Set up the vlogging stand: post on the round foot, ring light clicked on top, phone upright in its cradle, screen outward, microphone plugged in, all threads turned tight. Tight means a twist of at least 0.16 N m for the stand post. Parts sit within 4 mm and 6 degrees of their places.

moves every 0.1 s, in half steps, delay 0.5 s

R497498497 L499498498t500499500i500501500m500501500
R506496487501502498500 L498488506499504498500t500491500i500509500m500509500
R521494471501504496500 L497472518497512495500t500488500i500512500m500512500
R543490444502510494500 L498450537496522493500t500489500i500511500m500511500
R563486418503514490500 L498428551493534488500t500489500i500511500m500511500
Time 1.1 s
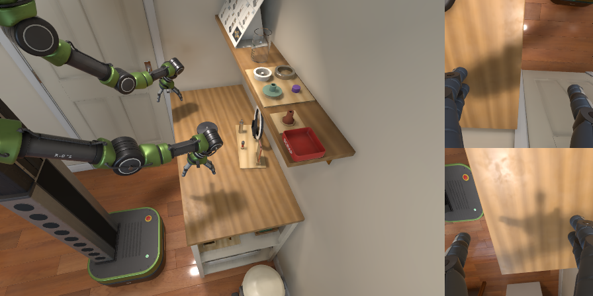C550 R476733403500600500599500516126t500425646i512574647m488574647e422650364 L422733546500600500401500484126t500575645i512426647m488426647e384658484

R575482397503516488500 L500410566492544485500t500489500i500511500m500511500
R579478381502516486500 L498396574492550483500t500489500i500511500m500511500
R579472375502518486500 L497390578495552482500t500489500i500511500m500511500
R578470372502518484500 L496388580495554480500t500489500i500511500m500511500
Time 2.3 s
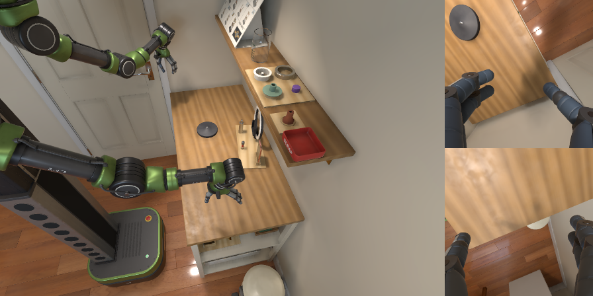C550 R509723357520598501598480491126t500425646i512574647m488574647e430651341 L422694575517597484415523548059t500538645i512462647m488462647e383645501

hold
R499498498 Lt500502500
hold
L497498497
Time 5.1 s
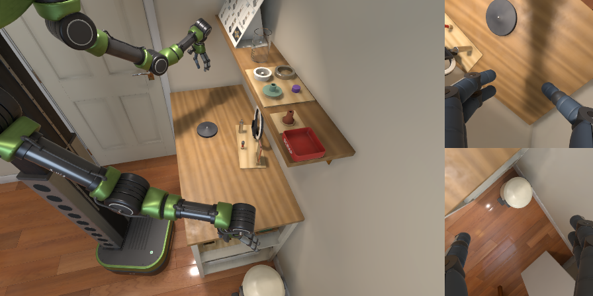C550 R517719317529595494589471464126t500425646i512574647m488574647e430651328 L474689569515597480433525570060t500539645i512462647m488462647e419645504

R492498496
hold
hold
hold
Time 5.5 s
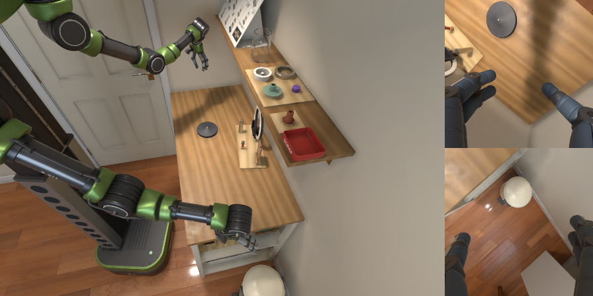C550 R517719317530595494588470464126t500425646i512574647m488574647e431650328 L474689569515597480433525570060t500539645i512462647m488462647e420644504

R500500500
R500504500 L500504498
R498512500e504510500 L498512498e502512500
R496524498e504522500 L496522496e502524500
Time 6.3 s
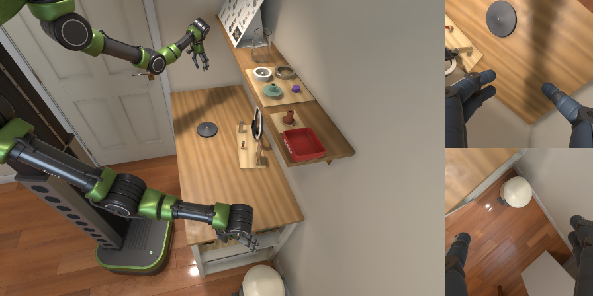C550 R517720317529595494589471464126t500425646i512574647m488574647e431650328 L474690569515597480433525570060t500539645i512462647m488462647e420644504

R498558498e506544498 L498558498e502548500
R498552498e506544500 L496552498e502548500
R496548498e504544500 L496548498e502548500
R496548498e504544500 L496546498e502546500
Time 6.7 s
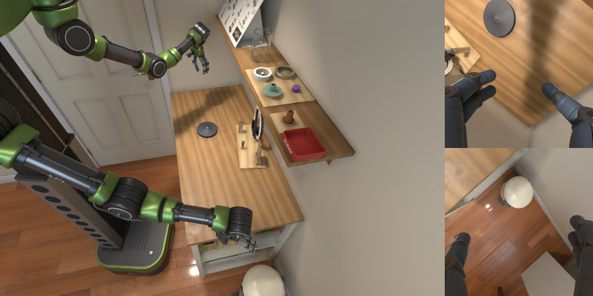C550 R517727317529595494589471464126t500425646i512574647m488574647e431658328 L474697569515597480433525570060t500539645i512462647m488462647e420652504

R496546498e504544500 L498544498e504546500
R498546498e506544500 L498546498e504546500
R498546498e506546500 L498544498e504546500
R498548500e504546500 L498546498e504548500
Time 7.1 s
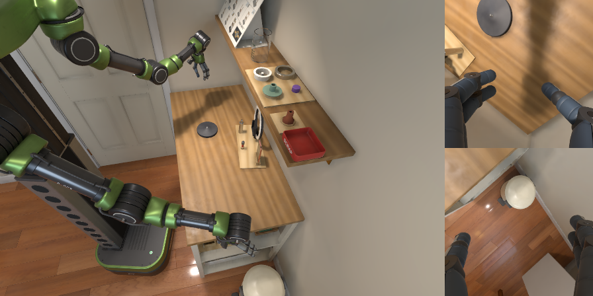C550 R517736317529595494589471464126t500425646i512574647m488574647e431665328 L474706569515597480433525570060t500539645i512462647m488462647e420659504

R496550500e504546500 L498548498e502548500
R496548500e504546500 L496546498e502546500
R496548498e504544500 L496548498e502546500
R498544498e506544498 L496544498e502546500
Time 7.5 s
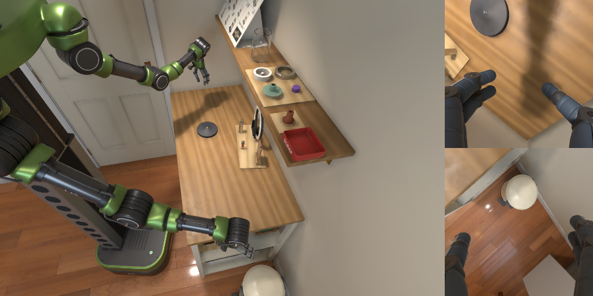C550 R517746317529595494589471464126t500425646i512574647m488574647e431676328 L474716569515597480433525570060t500539645i512462647m488462647e420671504

R498546498e506544498 L498546498e504546500
R498548498e506544500 L498548498e504546500
R498550498e504544500 L498548498e504546500
R496550498e504544500 L498548498e502546500
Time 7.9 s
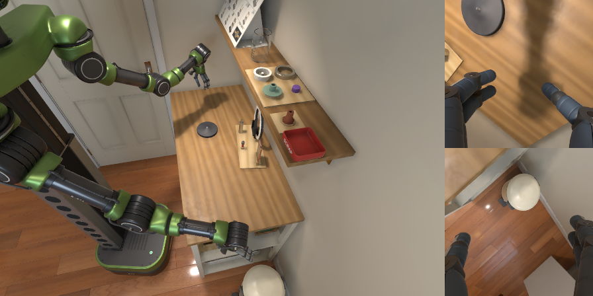C550 R517756317529595494589471464126t500425646i512574647m488574647e431686328 L474725569515597480433525570060t500539645i512462647m488462647e420680504

R496544498e504544500 L498542498e502546500
R496544498e504544500 L498542498e502546500
R498544500e504544500 L498544498e502546500
R498546500e504544500 L498544498e502546500
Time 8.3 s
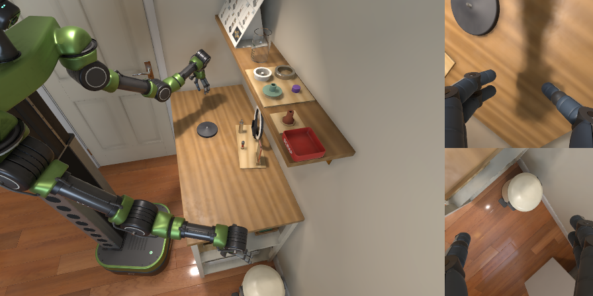C550 R517765317529595494589471464126t500425646i512574647m488574647e432694328 L474735569515597480433525570060t500539645i512462647m488462647e420689504

R498540500e504546500 L498540498e504546500
R498532498e502542500 L498530498e504540502
R498520498e504528500 L496518498e504526502
hold
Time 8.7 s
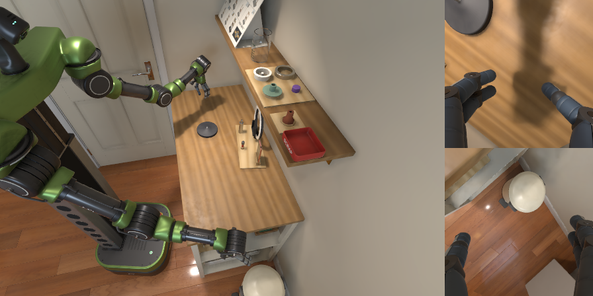C550 R517772317529595494589471464126t500425646i512574647m488574647e431701328 L474742569515597480433525570060t500539645i512462647m488462647e420695504

L496500498
hold
hold
hold
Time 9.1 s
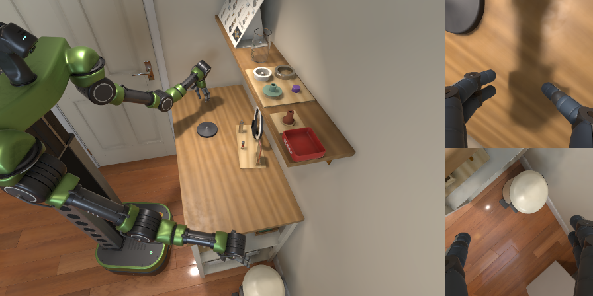C550 R517780317529595494588470464126t500425646i512574647m488574647e431712328 L474750569515597480433525570060t500539645i512462647m488462647e420705504

L515494485500508500500
L532490470502518500500
L557482447502532500500
L574476430504542502500
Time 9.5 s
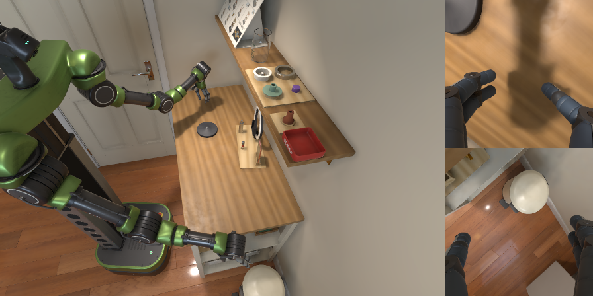C550 R517781317529595494588470464126t500425646i512574647m488574647e431712328 L474751569515597480433525570060t500539645i512462647m488462647e420706504

L591470417504552500500
L597470410504556500500
L600468406506558500500
L600468404506558500500
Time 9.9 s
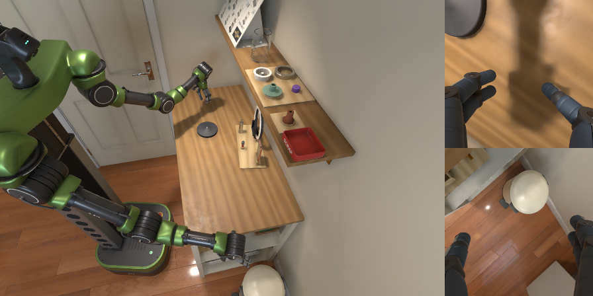C550 R517781317529595494589470464126t500425646i512574647m488574647e431712328 L478750566513597479438525575060t500539645i512462647m488462647e421706503

L600466402506558498500
L600466402506558498500
L598468402508560496500
L598468402508558496500
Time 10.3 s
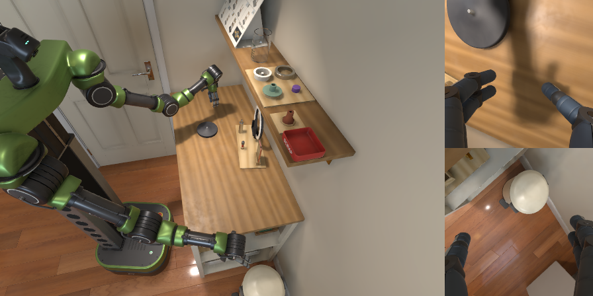C550 R517781317529595494589471464126t500425646i512574647m488574647e431712328 L496745549504598479469522593060t500539645i512462647m488462647e431704494

L594474403510556495500
L588478407508554494500
L573488422508546494500
L556496439506534494500
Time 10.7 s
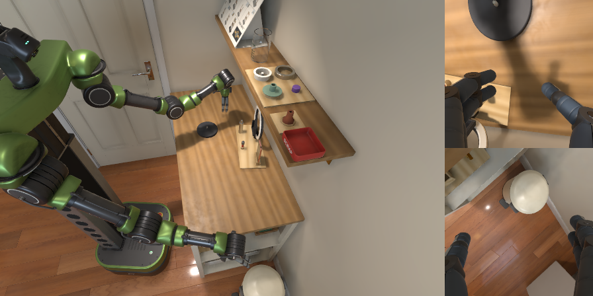C550 R517781317529595494589471464126t500425646i512574647m488574647e431712328 L515739532497598483505517598060t500539645i512462647m488462647e440700485

R496498500 L534510460504522496500
L517520477502512498500
L505516490
L500508498500502498500
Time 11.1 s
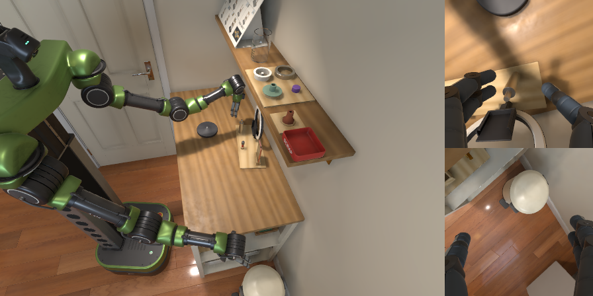C550 R517781317529595494589471464126t500425646i512574647m488574647e431712328 L531735515495599490539511592060t500539645i512462647m488462647e447695477

hold
L496498500
hold
hold
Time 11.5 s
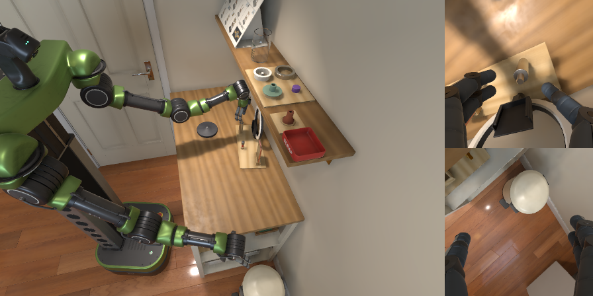C550 R517781317529595494589471464126t500425646i512574647m488574647e431712329 L536738510495600492548509587060t500539645i512462647m488462647e449695474

hold
hold
hold
L498498500
hold
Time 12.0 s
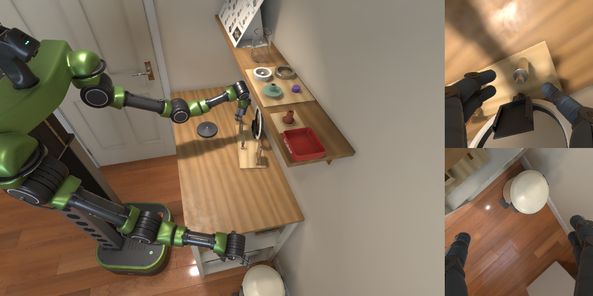C550 R517781317529595494589471464126t500425646i512574647m488574647e431712328 L536738510496600492548509587060t500539645i512462647m488462647e448695474

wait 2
L498510500t500495500i500505500m500505500
L500520498
L500530498t500495500i500505500m500505500
L500530498t500495500i500505500m500505500
L498532498t500495500i500505500m500505500
L498532498t500495500i500506500m500506500
L498532498t500495500i500506500m500506500
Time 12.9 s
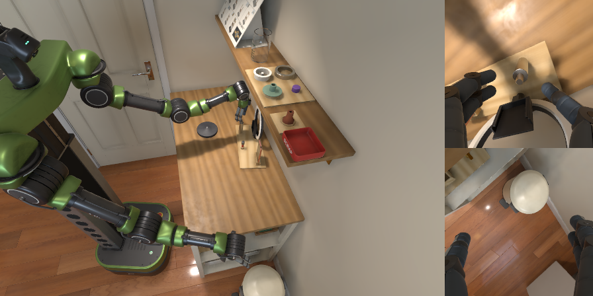C550 R517781317529595494589471464126t500425646i512574647m488574647e431712328 L537739510496600492548509587058t500538645i512463647m488463647e448695474

L498532500t500495500i500506500m500506500
L498530500t500495500i500506500m500506500
L496526500t500495500i500506500m500506500
L496516498t500495500i500506500m500506500
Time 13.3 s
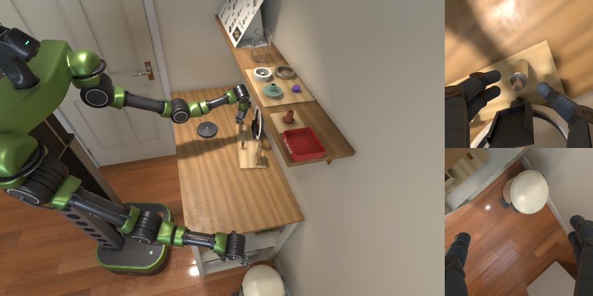C550 R517781317529595494589471464126t500425646i512574647m488574647e431712328 L537745510496600492548509587045t500532645i512469647m488469647e448695474

Lt500495500i500506500m500506500
Lt500495500i500506500m500506500
Lt500495500i500506500m500506500
Lt500497499i500503499m500503499
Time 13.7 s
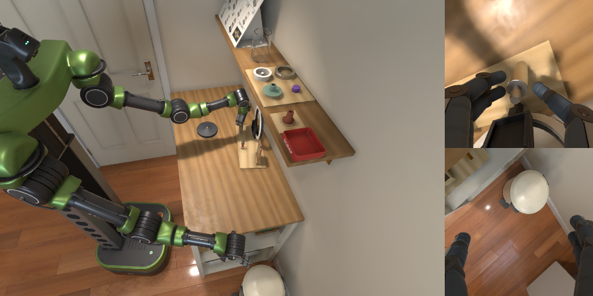C550 R517781317529595494589471464126t500425646i512574647m488574647e431712328 L537751510496600492548509587032t500526645i512476647m488476647e448695474

Lt500491496i500507497m500507497
Lt500485494i500511495m500512495
L498498500t500484493i500512495m500513495
Lt500484494i500513495m500513495
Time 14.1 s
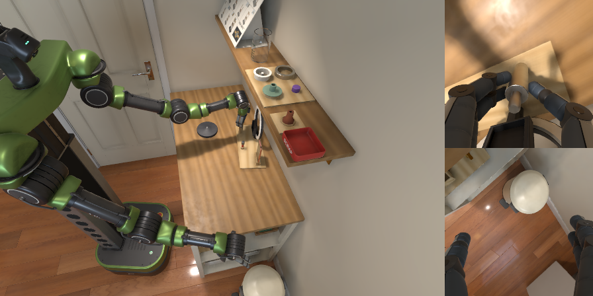C550 R517781317529595494589471464126t500425646i512574647m488574647e431712328 L537753510496600492548509587020t500520646i512483647m488482647e448696473

hold
L496494500
L496482500
L496470500
L496460500
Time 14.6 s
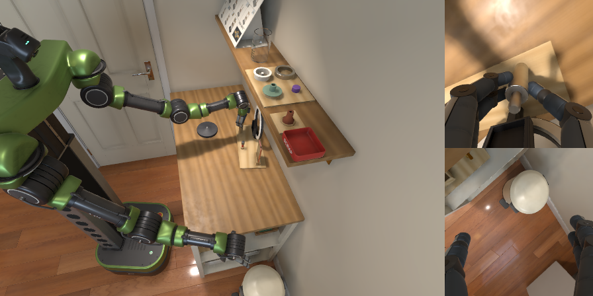C550 R517781317529595494589471464126t500425646i512574647m488574647e431712328 L537754510496600492548509587017t500518645i512484647m488484647e448696474

L494456500500496500500
L484464505498484498500
L471474510496470498500
L459488518494456496500
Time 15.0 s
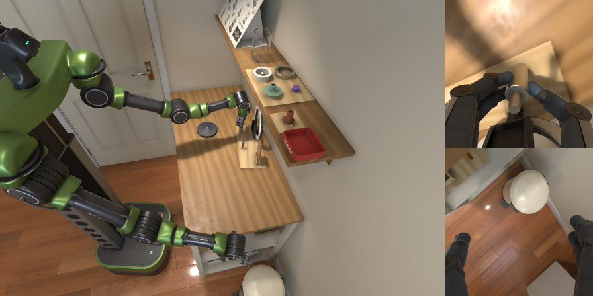C550 R517781317529595494589471464126t500425646i512574647m488574647e431712328 L537753510496600492548509587017t500518645i512484647m488484647e448696474

L451494523492446494500
L442502529493436490500
L436504532493428488500
L432508536493420484500
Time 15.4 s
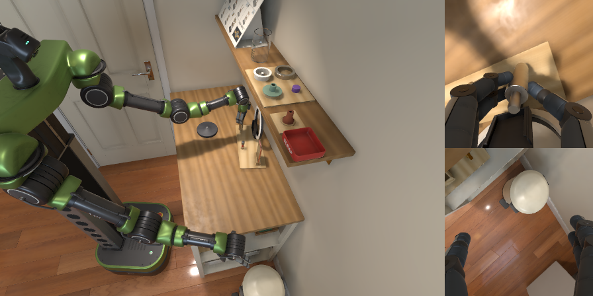C550 R517781317529595494589471464126t500425646i512574647m488574647e431712329 L536746511497600491543509590017t500518645i512484647m488484647e447697474

L430508538493416480500
L430508540493416476500
L432508540496416474500
L434508540496420472500
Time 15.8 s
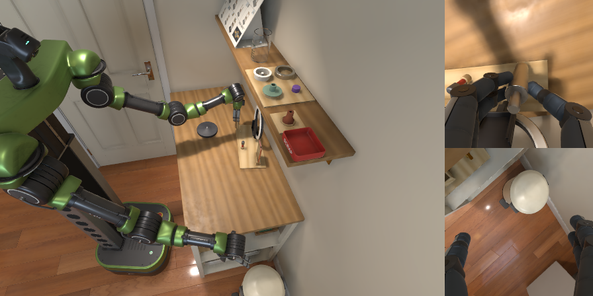C550 R517781317529595494589471464126t500425646i512574647m488574647e431712328 L528745515506599487510512599017t500518645i512484647m488484647e441704476

L438506538494424470500
L440506535494428468500
L440506533492430465500
L442508529492434465500
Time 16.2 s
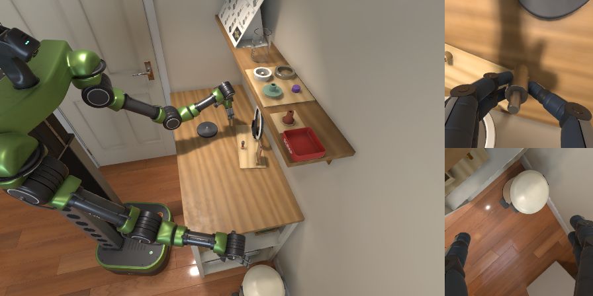C550 R517781317529595494589471464126t500425646i512574647m488574647e431712328 L516747522526596491462519590017t500518645i512484647m488484647e430714477

L442508527490436467500
L445508523490438467500
L445506521490440469500
L443506519488442469500
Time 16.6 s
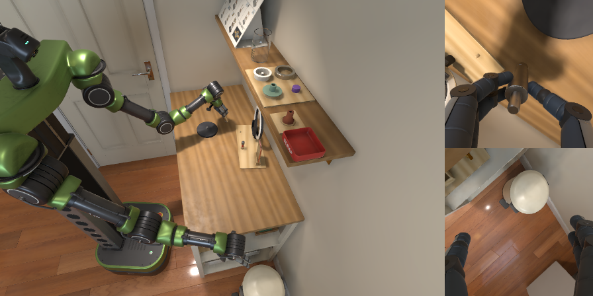C550 R517781317529595494589471464126t500425646i512574647m488574647e431712328 L505749530545589505429532563017t500518645i512484647m488484647e419723476

L443504517488442469500
L443504517486442471500
L443502515486444473500
L441502513486444473500
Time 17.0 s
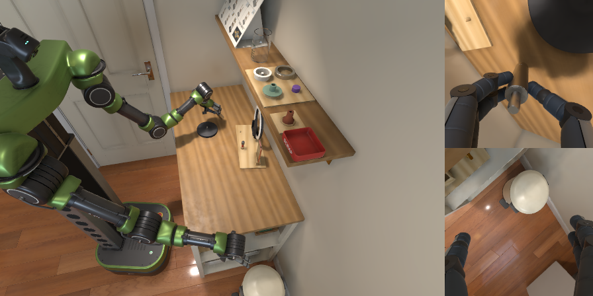C550 R517781317529595494589471464126t500425646i512574647m488574647e431712328 L495750535558579521419552529017t500518645i512484647m488484647e408729474

L441502511485444475500
L441502511485444475500
L441500511483444477500
L439498508483444477500
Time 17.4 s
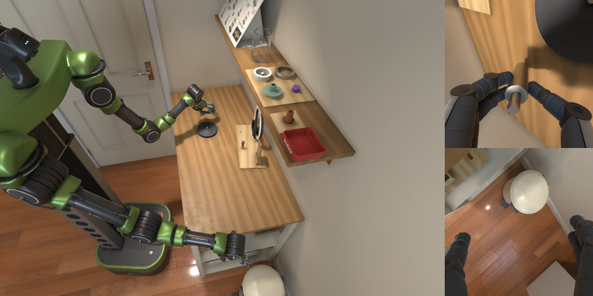C550 R517781317529595494589471464126t500425646i512574647m488574647e431712328 L485751539561570537426567495017t500518645i512484647m488484647e399733471

L439498508483444477500
L440498506483444479500
L440496506481444481500
L438496506481444481500
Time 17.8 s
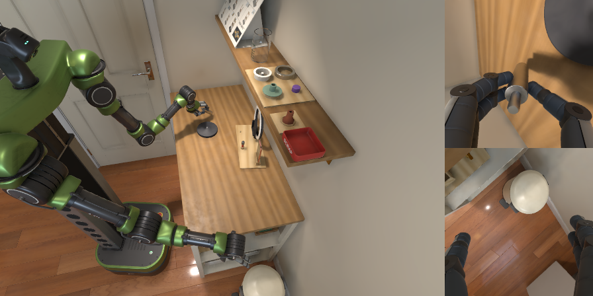C550 R517781317529595494589471464126t500425646i512574647m488574647e431712328 L475752541556565552445576465017t500518645i512484647m488484647e392736467

L438494506481442481500
L438496506481442481500
L438494504481442483500
L436492506479440483500
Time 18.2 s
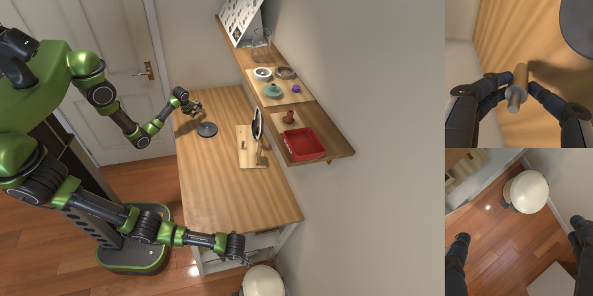C550 R517781317529595494589471464126t500425646i512574647m488574647e431712328 L464752543544564563472576442017t500518645i512484647m488484647e386738464

L434490506479438483500
L429490508479436483500
L427488508479434483500
L423488510479432483500
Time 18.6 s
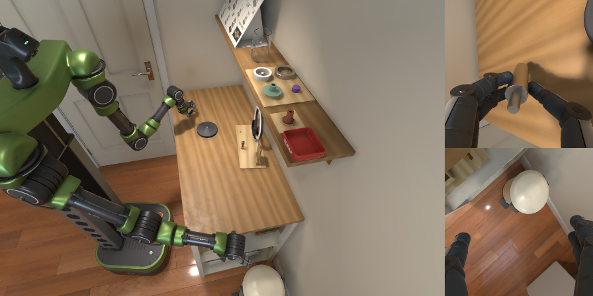C550 R517781317529595494589471464126t500425646i512574647m488574647e431712328 L453752545528568568505569428017t500518645i512484647m488484647e383738462

L421490509479430483500
L421496509479430485500
L421500507477430485500
L425506508477432483500
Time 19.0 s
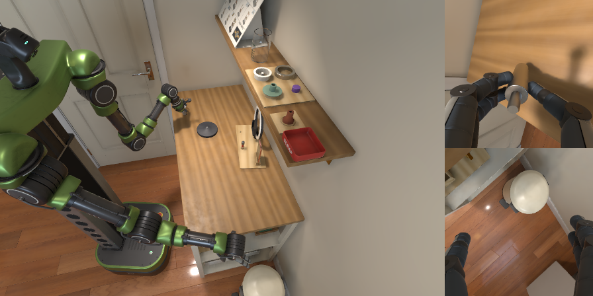C550 R517781317529595494589471464126t500425646i512574647m488574647e431712328 L442751546512574566536559428017t500518645i512484647m488484647e381739462

L427512508477434483500
L426524506477434483500
L422536505475432483500
L412554505471422478500
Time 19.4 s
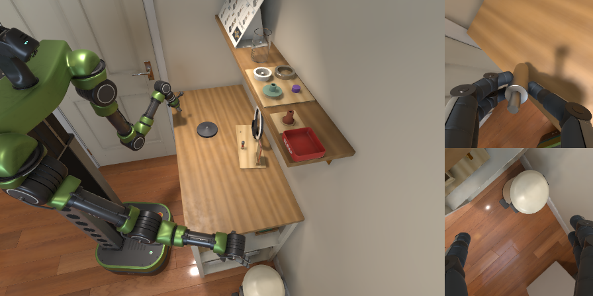C550 R517781317529595494589471464126t500425646i512574647m488574647e431712328 L426750548491583555574542447017t500518645i512484647m488484647e379739463

L406568505467414476500
L406576503469412474500
L412574501473418476500
L432560500481434483500
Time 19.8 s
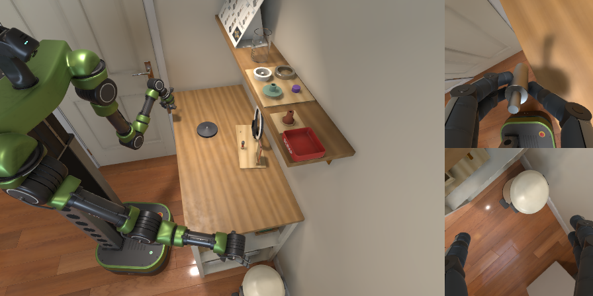C550 R517781317529595494589471464126t500425646i512574647m488574647e431712328 L412753549482592535594527478017t500518645i512484647m488484647e377739463

L450542499489452489500
L474522498496474494500
L488508497498488498500
hold
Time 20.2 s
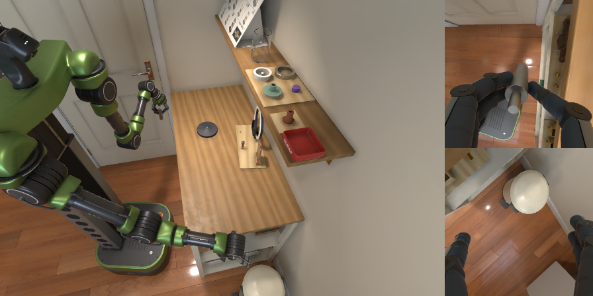C550 R517781317529595494589471464126t500425646i512574647m488574647e431712328 L398764549484598510597514519017t500518645i512484647m488484647e374739462

hold
hold
R498496500 L498496500
R498490500e502488500 L498488500e500492500
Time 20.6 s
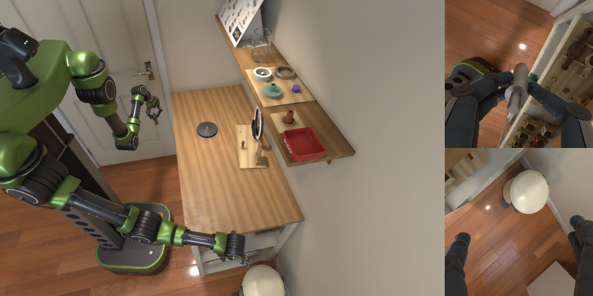C550 R517781317529595494589471464126t500425646i512574647m488574647e431712328 L388773549493600496586508550017t500518645i512484647m488484647e372739459

R498480498e502478500 L498478500e500480500
R498468498e502464500 L498466500e500468500
R498458498e502456500 L498458498e500458500
R498448500e502450500 L498448498e500452500
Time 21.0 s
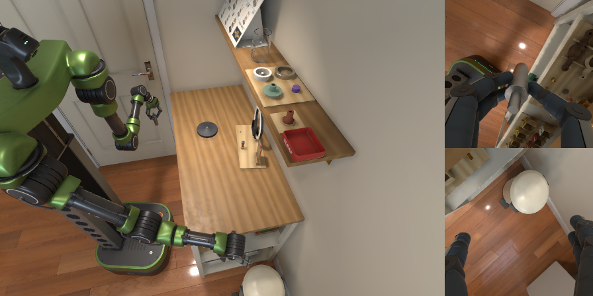C550 R517781317529595494589471464126t500425646i512574647m488574647e431712328 L388773549492600496586509551017t500518645i512484647m488484647e372739459

R498438500e502448500 L498438498e500450502
R498438500e500448500 L498438500e500450502
R498444500e502448500 L498444500e500450502
R498450498e502448500 L498448500e500450500
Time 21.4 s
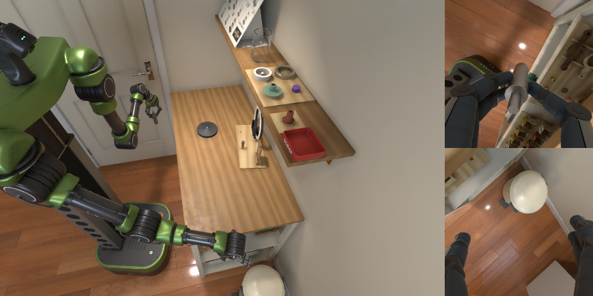C550 R517776317529595494589471464126t500425646i512574647m488574647e431707328 L388768549492600496586509551017t500518645i512484647m488484647e372734459

R498450498e502448500 L498450498e500450500
R498448498e502448500 L498448498e500450500
R498450500e502448500 L498450498e500450498
R496450500e502448500 L498448500e500450500
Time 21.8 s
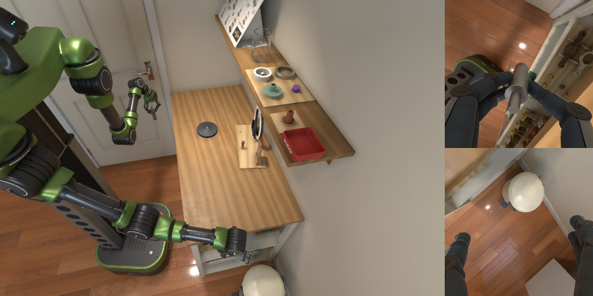C550 R517765317529595494588471464126t500425646i512574647m488574647e431698328 L388758549492600496586509551017t500518645i512484647m488484647e372725460

R496448500e502448500 L498448500e500450500
R498448498e502448500 L498448500e500450500
R498448498e502448500 L498448498e500450500
R498448498e502448500 L498448498e500450500
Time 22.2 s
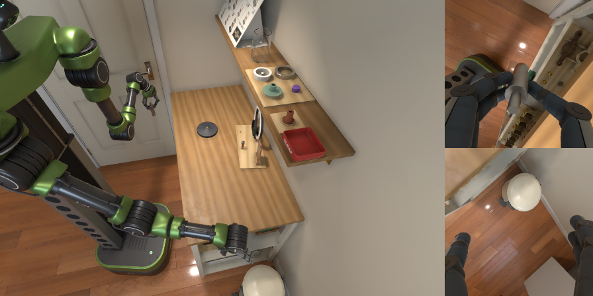C550 R517757317529595494589470464126t500425646i512574647m488574647e431691328 L388750549492600496586509551017t500518645i512484647m488484647e372718460

R498450500e502448500 L498450498e500450500
R498452500e502448500 L498450500e500450500
R498452500e504448500 L498450500e500450500
R498448498e502448500 L498448500t500486495m500514495e500450500
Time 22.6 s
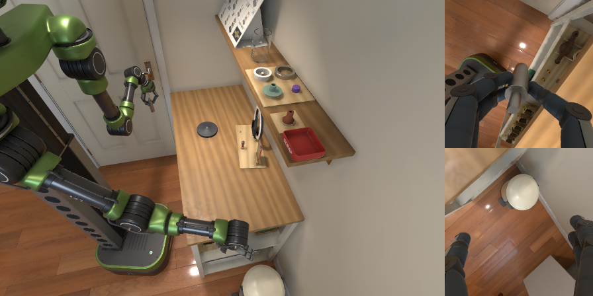C550 R517748317529595494589471464126t500425646i512574647m488574647e431682329 L388741549492600496586509551017t500518645i512484647m488484647e372709460

R496448498e502448500 L498448498e500450500
R496450498e502448500 L498450498e500450498
R496450500e502448500 L498448498e500450500
R498450500e504446500 L498448500e500450500
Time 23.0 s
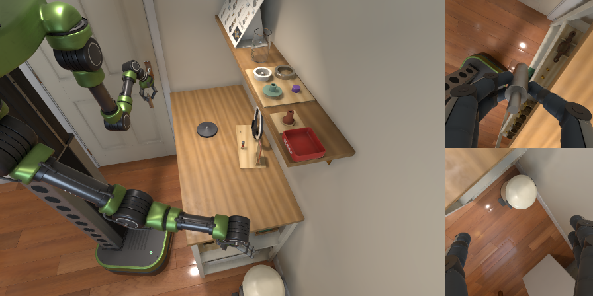C550 R517738317529595494589471464126t500425646i512574647m488574647e431671328 L388731549492600496586509551017t500518645i512484647m488484647e372698460

R498452500e504446500 L498452500e500450498
R498460498e506444498 L498460500e500450496
R498472498e504458498 L496472498e500462496
R498484498e504476498 L496484498e500480496
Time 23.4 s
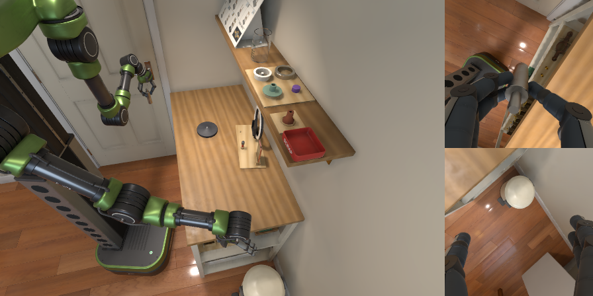C550 R517730317529595494589471464126t500425646i512574647m488574647e431664328 L388723549492600496586509551017t500519645i512484647m488484647e372691460

L498492498
hold
hold
hold
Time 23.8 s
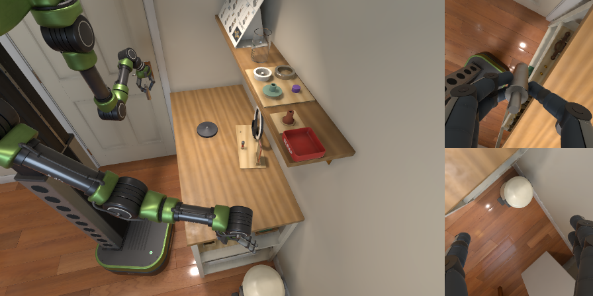C550 R517722317530595494588470464126t500425646i512574647m488574647e431653328 L388714549492600496586509551017t500519645i512484647m488484647e372680459

hold
L514502493500502500500
L539508486500506500500
L570516476500508500500
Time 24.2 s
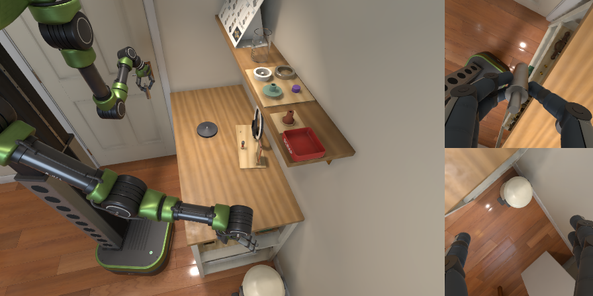C550 R517721317529595494589471464126t500425646i512574647m488574647e431652328 L388714549492600496586509551017t500519645i512484647m488484647e372679459

L594522467500510500500
L612526460500512498500
L623530457500514498500
L627530455500516498500
L629530455500516498500
